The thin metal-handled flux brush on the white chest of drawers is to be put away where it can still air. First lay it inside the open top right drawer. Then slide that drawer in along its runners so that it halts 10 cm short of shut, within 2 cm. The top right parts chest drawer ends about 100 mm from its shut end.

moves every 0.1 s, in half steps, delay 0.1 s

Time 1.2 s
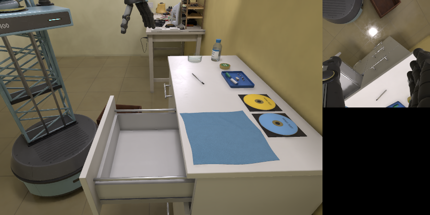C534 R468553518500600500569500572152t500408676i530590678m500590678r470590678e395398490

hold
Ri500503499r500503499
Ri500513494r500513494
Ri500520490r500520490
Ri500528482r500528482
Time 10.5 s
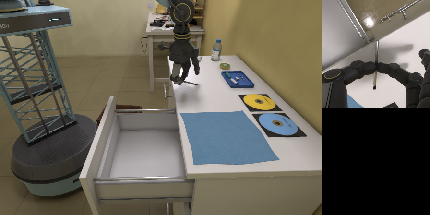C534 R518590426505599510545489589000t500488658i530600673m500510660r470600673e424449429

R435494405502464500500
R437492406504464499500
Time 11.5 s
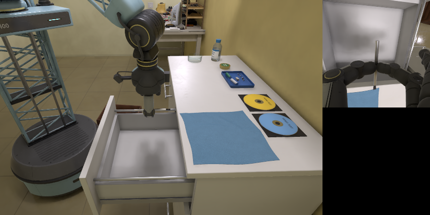C534 R488598383500599515497485599000t500487658i530600673m500510660r470600673e402455399

R489610484
R495614495
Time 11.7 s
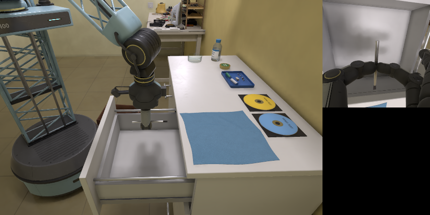C534 R486609380499599515497485599000t500487658i530600673m500510660r470600673e403462396

R502612500
R500614502
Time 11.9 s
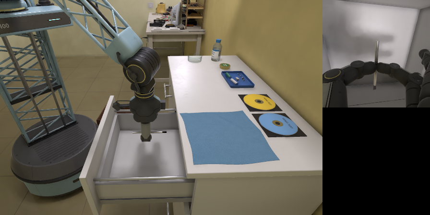C534 R486621380499599515497485599000t500487658i530600673m500510660r470600673e405471394

R500610500
R500600500
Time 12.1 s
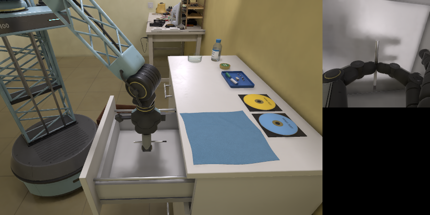C534 R486633380499599515498485599000t500487658i530600673m500510660r470600673e408480394

R502586502
R500562502
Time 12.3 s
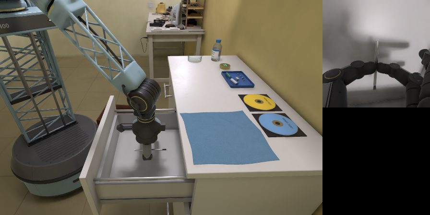C534 R486643380499599515498485599000t500487658i530600673m500510660r470600673e410489394

R498540500
R500516498
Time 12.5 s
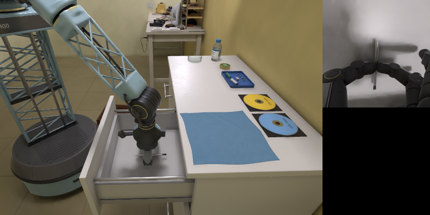C534 R486649380499599515498485599000t500488658i530600673m500510660r470600673e411495394

hold
hold
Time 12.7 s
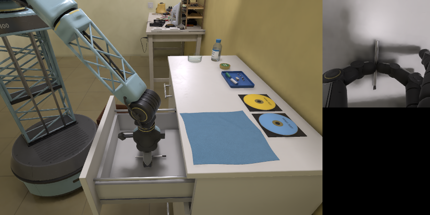C534 R486650380499599515498485599000t500488658i530600673m500510660r470600673e411497394

hold
R500500500
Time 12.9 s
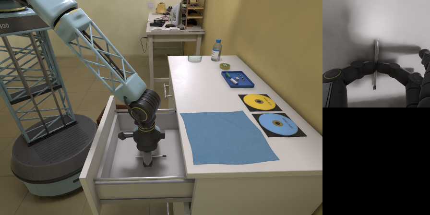C534 R486650380500599515498485599000t500488658i530600673m500510660r470600673e411497394

R500504500
R500508500
R500512500
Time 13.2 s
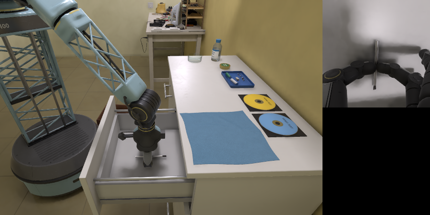C534 R486650380500599515498485599000t500488658i530600673m500510660r470600673e411497394

R500512500
R498510500
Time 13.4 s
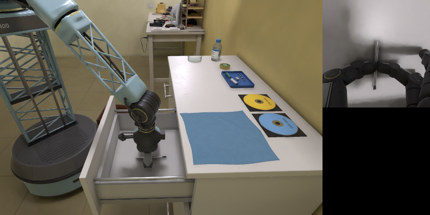C534 R486652380500599515498485599000t500488658i530600673m500510660r470600673e411498394

R498510500
R500500500
